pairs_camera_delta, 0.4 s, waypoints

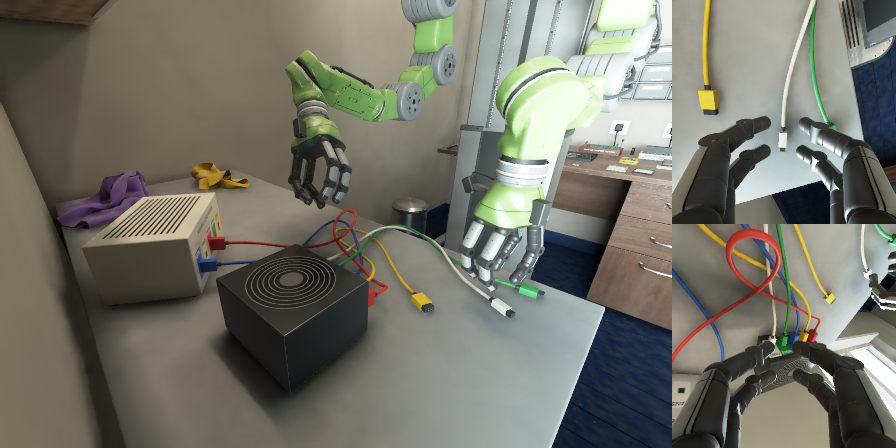R -25 -49 548, 12 96 -24, 80 -23 -55, 18, tips 18 -17 147, 18 17 146, -18 17 147, -18 -17 146. L 249 77 478, 1 90 43, 93 -17 33, 30, tips 19 23 147, 18 -23 147, -18 -23 147, -18 23 147. Base. Camera 325, -2 -91 -41

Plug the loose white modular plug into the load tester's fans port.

R: position x=+0 y=+0 z=+0 thumb thumb_x=+0 thumb_y=+0 thumb_z=+0 index index_x=+0 index_y=+0 index_z=+0 middle middle_x=+0 middle_y=+0 middle_z=+1 ring ring_x=+0 ring_y=-1 ring_z=+1 | L: position x=-1 y=+33 z=+16 grip=-12 thumb thumb_x=+0 thumb_y=-4 thumb_z=+0 index index_x=+0 index_y=+3 index_z=+0 middle middle_x=+0 middle_y=+4 middle_z=+0 ring ring_x=+0 ring_y=-3 ring_z=+0 | base forward=+0 left=+0 turn_left=+0.0
